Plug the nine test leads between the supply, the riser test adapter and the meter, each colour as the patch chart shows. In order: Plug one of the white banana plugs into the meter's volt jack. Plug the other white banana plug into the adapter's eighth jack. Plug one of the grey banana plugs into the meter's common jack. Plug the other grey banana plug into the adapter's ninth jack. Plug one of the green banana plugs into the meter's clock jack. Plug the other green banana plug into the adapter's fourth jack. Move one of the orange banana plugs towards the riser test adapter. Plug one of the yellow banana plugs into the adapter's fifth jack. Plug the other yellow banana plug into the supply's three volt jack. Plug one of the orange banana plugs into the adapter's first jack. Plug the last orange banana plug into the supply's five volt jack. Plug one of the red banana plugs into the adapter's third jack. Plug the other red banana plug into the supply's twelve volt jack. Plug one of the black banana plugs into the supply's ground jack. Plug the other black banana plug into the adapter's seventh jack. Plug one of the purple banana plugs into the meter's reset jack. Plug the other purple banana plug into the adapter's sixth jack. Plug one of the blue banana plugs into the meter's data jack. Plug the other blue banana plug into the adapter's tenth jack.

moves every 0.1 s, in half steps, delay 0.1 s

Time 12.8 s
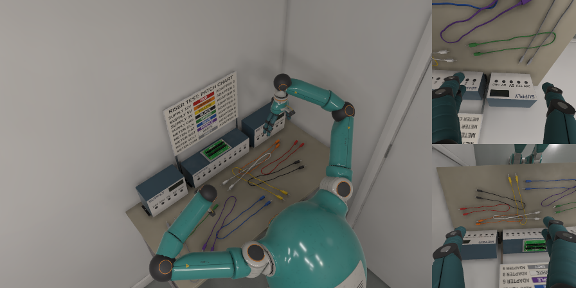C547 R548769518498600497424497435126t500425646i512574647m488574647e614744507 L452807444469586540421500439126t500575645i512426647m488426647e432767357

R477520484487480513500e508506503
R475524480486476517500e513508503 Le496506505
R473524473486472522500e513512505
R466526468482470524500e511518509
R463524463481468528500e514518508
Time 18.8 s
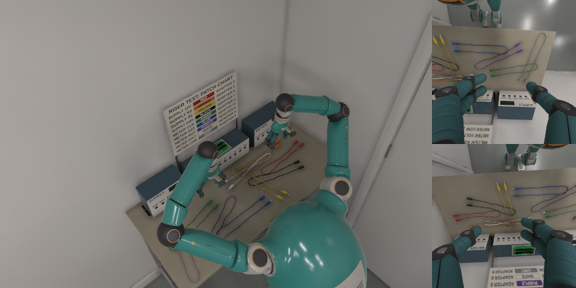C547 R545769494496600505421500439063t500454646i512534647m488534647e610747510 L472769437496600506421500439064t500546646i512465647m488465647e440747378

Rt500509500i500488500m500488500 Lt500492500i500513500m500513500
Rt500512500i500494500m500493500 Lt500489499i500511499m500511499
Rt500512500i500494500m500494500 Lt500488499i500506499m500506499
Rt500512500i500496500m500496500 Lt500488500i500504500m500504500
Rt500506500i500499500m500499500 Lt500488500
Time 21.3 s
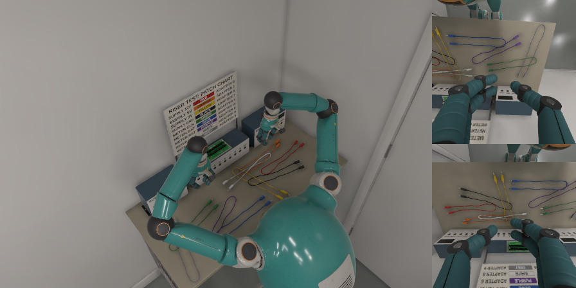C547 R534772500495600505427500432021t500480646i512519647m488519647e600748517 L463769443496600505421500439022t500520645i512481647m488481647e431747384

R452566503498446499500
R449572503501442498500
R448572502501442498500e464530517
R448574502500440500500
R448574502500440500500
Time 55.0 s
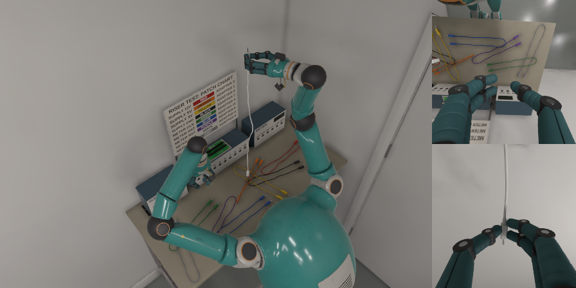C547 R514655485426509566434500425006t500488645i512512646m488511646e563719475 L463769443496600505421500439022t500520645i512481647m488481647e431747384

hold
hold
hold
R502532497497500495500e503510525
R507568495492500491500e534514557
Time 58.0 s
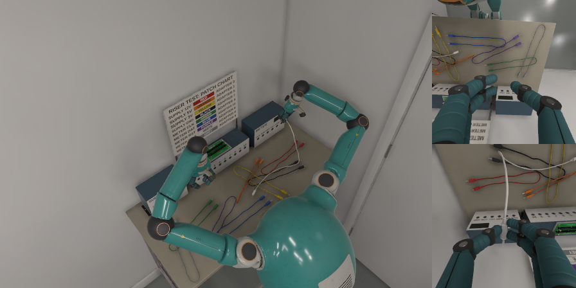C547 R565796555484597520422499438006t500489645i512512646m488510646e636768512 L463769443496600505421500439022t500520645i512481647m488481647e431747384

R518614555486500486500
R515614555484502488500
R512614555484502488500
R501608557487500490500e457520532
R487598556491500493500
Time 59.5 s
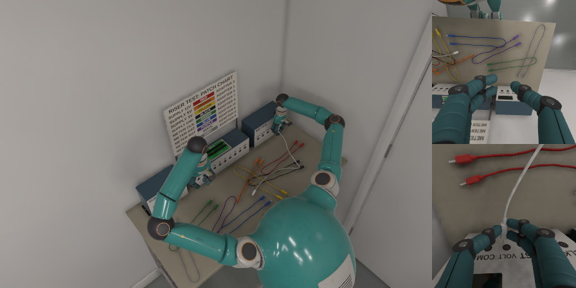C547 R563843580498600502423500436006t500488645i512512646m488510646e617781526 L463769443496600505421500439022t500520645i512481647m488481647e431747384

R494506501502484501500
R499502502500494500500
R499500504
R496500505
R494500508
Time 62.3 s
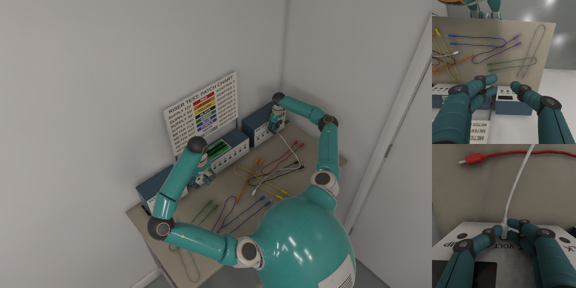C547 R558844585498600503428500430007t500488645i512514646m488512647e610783528 L463769443496600505421500439022t500520645i512481647m488481647e431747384

Rt500497500i500503500m500503500
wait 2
Rt500499500i500499500m500502500
Rt500498500i500499500
hold
R501496498
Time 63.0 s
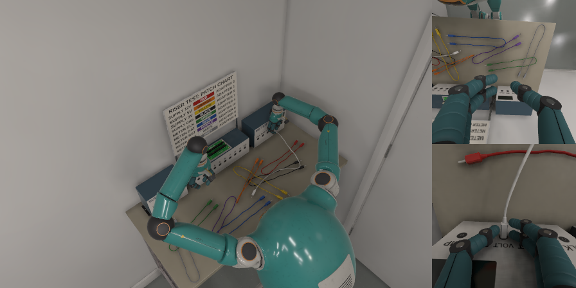C547 R558844585497600503428500430015t500484645i512516646m488516647e610783528 L463769443496600505421500439022t500520645i512481647m488481647e431747384

R505474494t500499500i500501500
R511450483500498500500
R513444457498490499500
R509454433498480499500e547468476
R490472419500464500500
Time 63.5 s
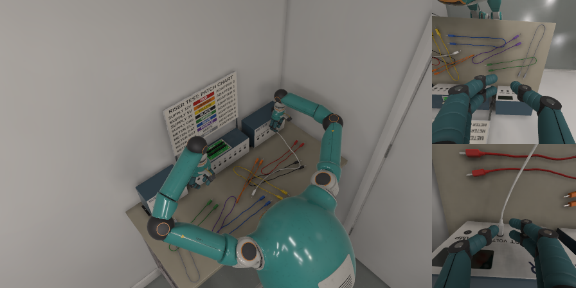C547 R560833576498600502434500425017t500483645i512517646m488516647e617777525 L463769443496600505421500439022t500520645i512481647m488481647e431748384

R471490411500452500500
R458498408498446499500
R453500407498444499500
R453500407498442499500
R455500409498444499500
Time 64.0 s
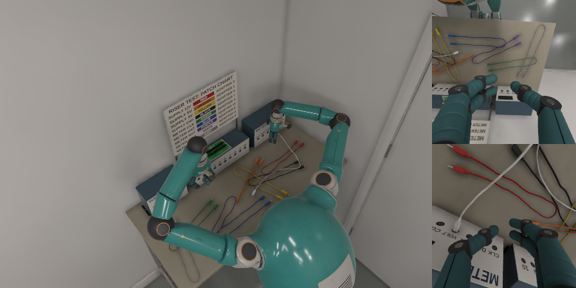C547 R550832551497600501479501402017t500483645i512517646m488516647e621776523 L463769443496600505421500439022t500520645i512481647m488481647e431748384

R455500409500444500500e483494505
R455500409499444502500e477494507
R456500407497444500500e470494509
R455502409498444499500
R455502409500444500500
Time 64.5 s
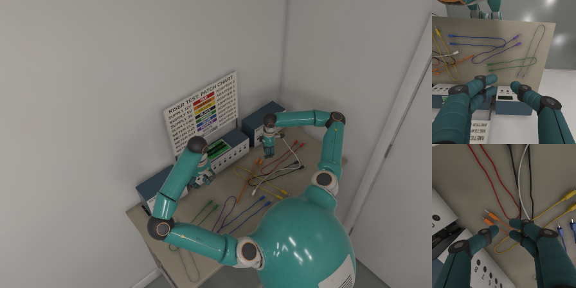C547 R537831525497600500532500405017t500483645i512517646m488516647e613774526 L463769443496600505421500439022t500520645i512481647m488481647e431747384

R455502409500444500500
R455498409500444500500
R456500407498444499500
R456506410498444499500e423498508
R459518417500448500500
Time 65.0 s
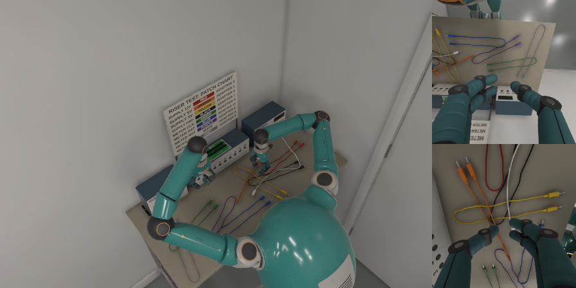C547 R526832502499600499572500431017t500483645i512517646m488516647e599775529 L463769443496600505421500439022t500520645i512481647m488481647e431747384

R469542435499462502500
R480562461499478502500
R491566483500490500500
R498552496
R502528501
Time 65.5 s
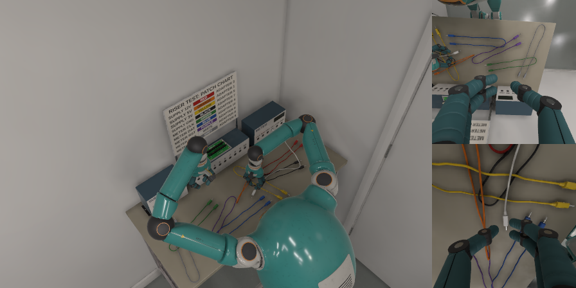C547 R520845490499600498588500452017t500483645i512517646m488516647e584781530 L463769443496600505421500439022t500520645i512481647m488481647e431747384

R500508500499500502500
R500500500
hold
R500502500t500497500i500502500m500503499
R501512498
R501524496m500502500
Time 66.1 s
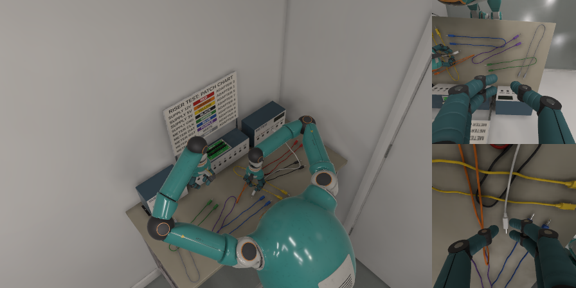C547 R520847490498600498588500452018t500482645i512517646m488517647e584783530 L463769443496600505421500439022t500520645i512481647m488481647e431747384

R502532494
R502534494
R502528497
R500522500e497506500
R500516500
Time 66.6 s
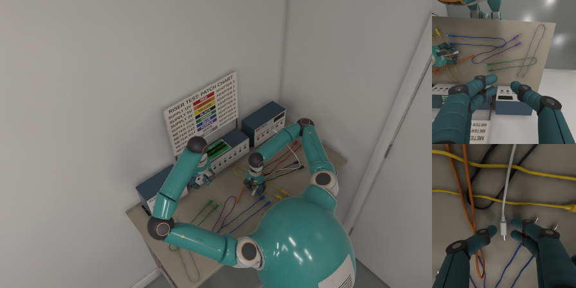C547 R521855489498600498588500452022t500480645i512519646m488519647e583788531 L463769443496600505421500439022t500520645i512481647m488481647e431747384

R500514500
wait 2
Ri500501501m500501500
hold
Rt500503500i500498501m500496500
Rt500504500i500497501
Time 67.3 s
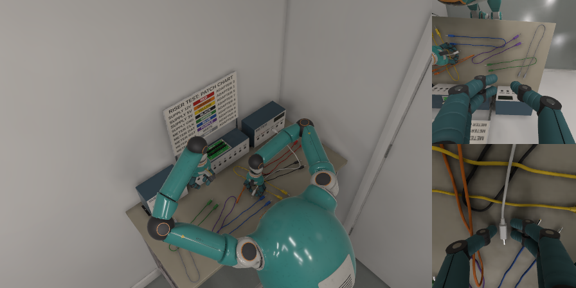C547 R521857489499600498588500452021t500480645i512518646m488518646e583789531 L463769443496600505421500439022t500520645i512481647m488481647e431748384

Rt500504500m500496500
R499506502500500500500t500504500i500496500m500496500
Rt500504500i500496500m500496500
Rt500504500i500496500m500496500
Rt500504500i500496500m500495500
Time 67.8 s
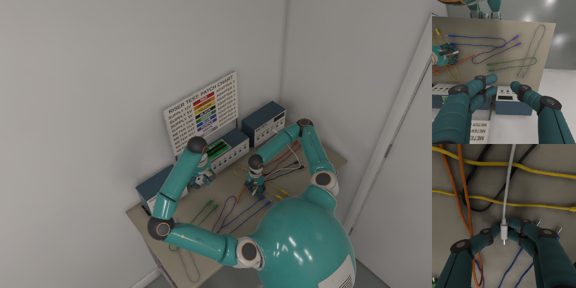C547 R521857489499600498588500452011t500486645i512515646m488513646e583789531 L463769443496600505421500439022t500520645i512481647m488481647e431748384

Rt500499500i500496500m500501500
Rt500501500i500501500m500499500
R500506500t500511495i500493497m500492496
Rt500521490i500486494m500484493
Rt500527485i500480491m500478490
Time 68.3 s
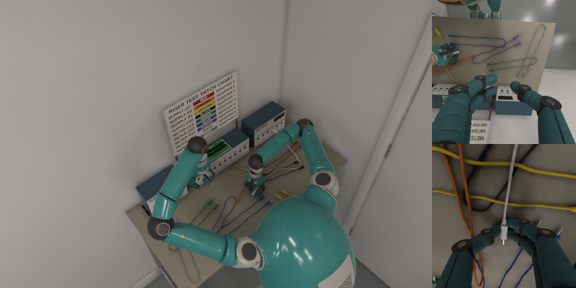C547 R521858489499600498588500452007t500488644i512513645m488511646e583789531 L463769443496600505421500439022t500520645i512481647m488481647e431748384

Rt500525486m500479490
hold
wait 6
R500498500
R500474500
R500442500t500522488i500482492m500481491
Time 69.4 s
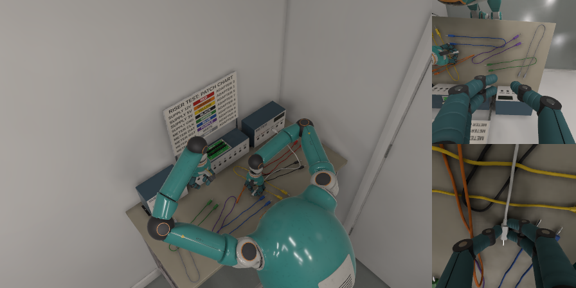C547 R521857489499600498588500452005t500489644i512513645m488511646e583789531 L463769443496600505421500439022t500520645i512481647m488481647e431748384

R500416503500504500500t500516492i500487495m500485494
R498408509500512500500
R494432523500534500500e515458494
R492464537498554499500t500519490i500484493m500483492e514474496
R488486544498562499500t500518491i500485494e516488500
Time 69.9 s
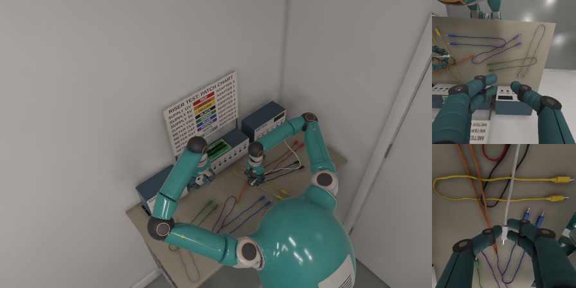C547 R520837494498600498573500432006t500489644i512513646m488511646e587777529 L463769443496600505421500439022t500520645i512481647m488481647e431747384

R490496545500562500500t500516492i500486494m500485493
R490500545500562500500
R491502544500562500500
R488500544500564500500
R488498544500564500500
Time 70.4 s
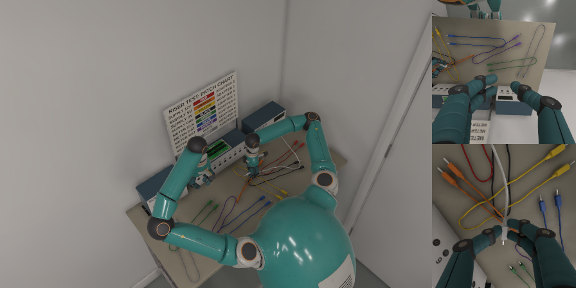C547 R517836505498600499528500404006t500489644i512513646m488511646e589777529 L463769443496600505421500439022t500520645i512481647m488481647e431747384

R488498544502562501500e506492499
R490498545502562501500e500488497
R490498545500562500500
R488498544500562500500
R489500543500562500500
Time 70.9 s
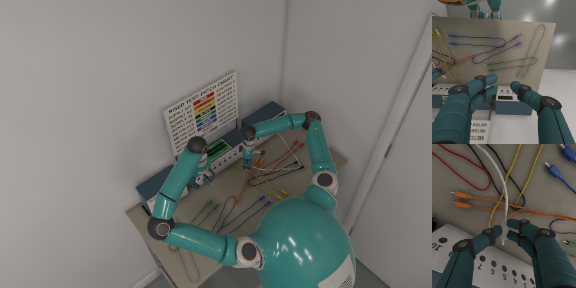C547 R514836519498600501463500407006t500489644i512513646m488511646e588776529 L463769443496600505421500439022t500520645i512481647m488481647e431747384

R491500544502562501500
R488502544502560501500
R485508544499554502500
R481522541500536500500
R477534536500516500500e474510500
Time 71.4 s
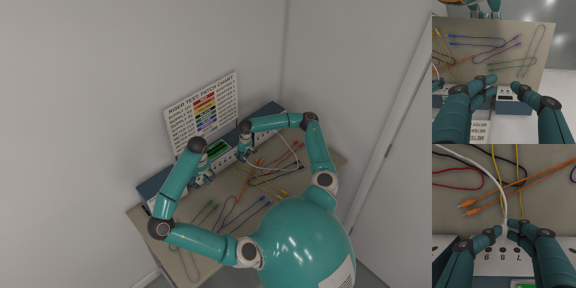C547 R510837530498600502424500435006t500489644i512513646m488511646e586777529 L463769443496600505421500439022t500520645i512481647m488481647e431747384

R479532530502506501500
R485522519t500517491i500485493m500484492
R493514509t500516492i500486494m500484493
Rm500485493
hold
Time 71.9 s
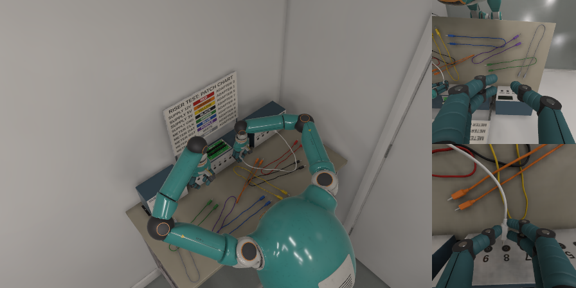C547 R506844535498600503421500439006t500489644i512513646m488511646e582780530 L463769443496600505421500439022t500520645i512481647m488481647e431747384

hold
hold
R497502500503486502500
R496504502506476505500
R496504502505482504500
hold
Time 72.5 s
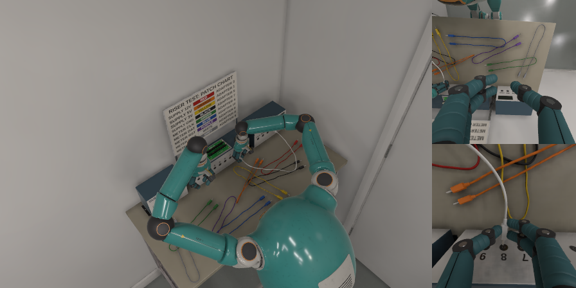C547 R506844536495600505429500430006t500489644i512513646m488511646e583780530 L463769443496600505421500439022t500520645i512481647m488481647e431747384

R499502502
R496502505
R494500508
R493500509
R491500511
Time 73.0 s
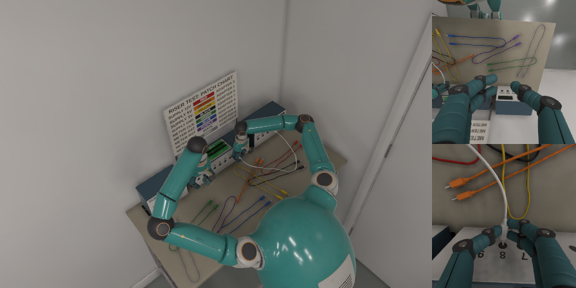C547 R504844537495600505429500429006t500489644i512513646m488511646e581780530 L463769443496600505421500439022t500520645i512481647m488481647e431747384

R491500511
R490498513
R489498514t500519490i500484493m500483492
R488500516t500521489i500482492m500481491
R488498519502498501500t500524487i500480491m500479490
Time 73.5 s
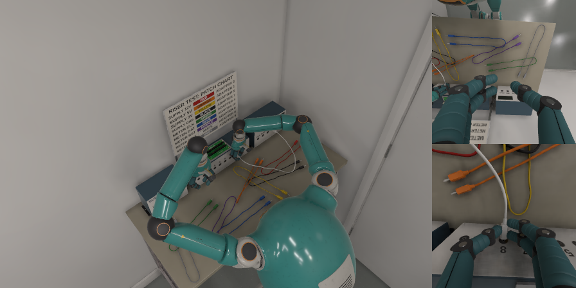C547 R503845539496600505429500429006t500489644i512513646m488511646e579781530 L463769443496600505421500439022t500520645i512481647m488481647e431747384

R485498519502500501500
R481498521500504500500
R486498517502502501500t500523487m500479489
R488498516505498507500t500524486i500480491m500480490
hold
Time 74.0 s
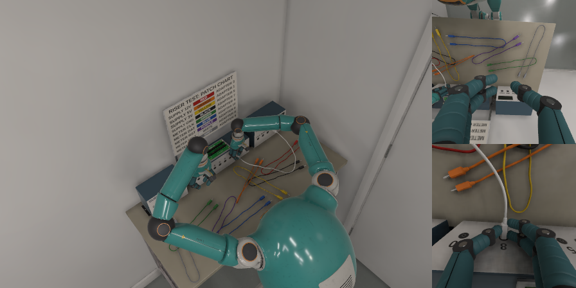C547 R502845540496600504430501429006t500489644i512513646m488511646e577782529 L463769443496600505421500439022t500520645i512481647m488481647e431747384

R489498514503502502500
R493498509
R498498503
R500498500
R500498500
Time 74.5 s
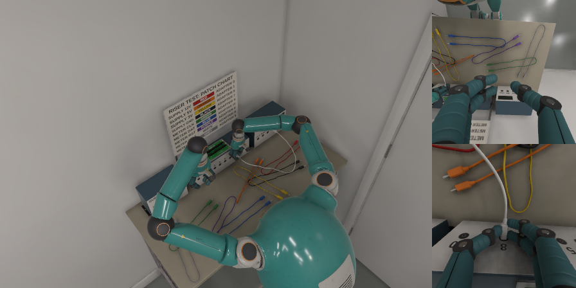C547 R502845540496600505429501429005t500489644i512513646m488511646e579782530 L463769443496600505421500439022t500520645i512481647m488481647e431747384

R500498500
hold
hold
Rt500513494i500490496m500489496 L485498519500506500500t500498500i500502500m500502500e504496508
Rt500499500i500499500m500499500 L472494539500512500500t500493498i500506498m500506498e508492516
Rt500499500i500501500m500501500 L466492550500516500500t500497499i500503499m500503499e510490523
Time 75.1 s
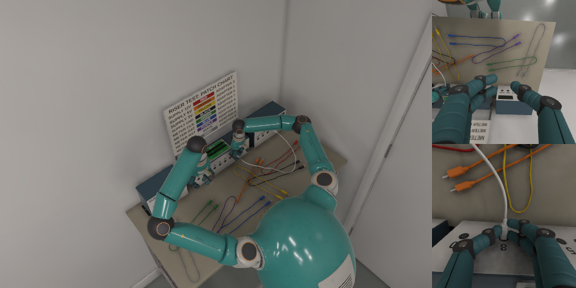C547 R502845540495600506429501429006t500489644i512513646m488511646e579782530 L460769446496600505419500441020t500519645i512482647m488482647e432746386

R501494498t500498500i500503500m500503500 L465492551502518501500t500493498i500506498m500506498e511488524
R505474494m500502499 L467494545502516501500t500502501i500499501m500499501e510492523
R508452483e508470496 L473496535502512501500
R508444463498506499500t500498500i500499500m500502500 L485496519502508501500
R500448442498512499500t500497500i500500501 Lt500502501
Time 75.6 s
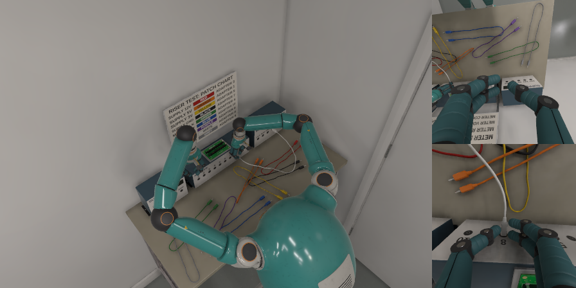C547 R503839539495600506429501429011t500486645i512516646m488514646e580778529 L453767457497600506412500452013t500516645i512485646m488485646e434745391

R473468431498520499500t500497501
R446488427496530499500i500501500m500502500
R432498428496534499500e424492481
R429500429498534499500e419490474
R429500429498532499500e418490469
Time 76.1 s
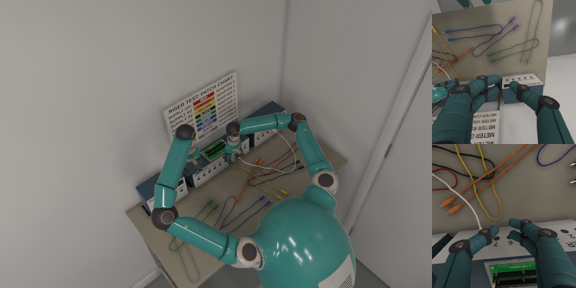C547 R492831519498600505414500449016t500483646i512516646m488516646e565773524 L452767458496600506411500453016t500518646i512484646m488484646e434745392

R430502430496532499500
R432498434497532500500
R441502439497528500500
R453500450499522502500
R463500463499518502500
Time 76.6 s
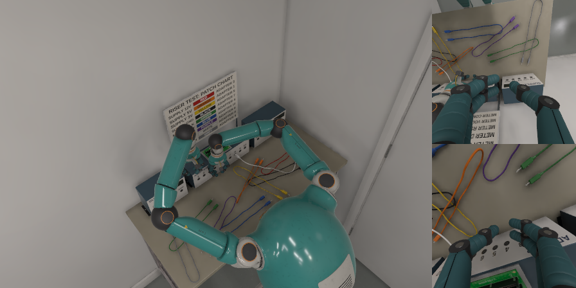C547 R474832501500600503403500476017t500483646i512516646m488517646e546773515 L452767458496600506411500453016t500518646i512484646m488484646e434745392

R479500481
hold
R502500501500500500500
hold
hold
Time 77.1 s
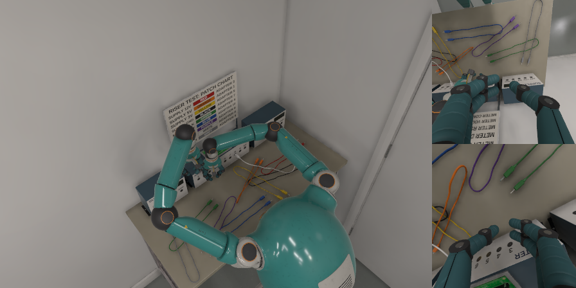C547 R470832497500600503402500482017t500483646i512516646m488517646e543773513 L452767458496600506411500453016t500518646i512484646m488484646e434745392

B498504504
B495510511
B492517519
B489523525
B487528530
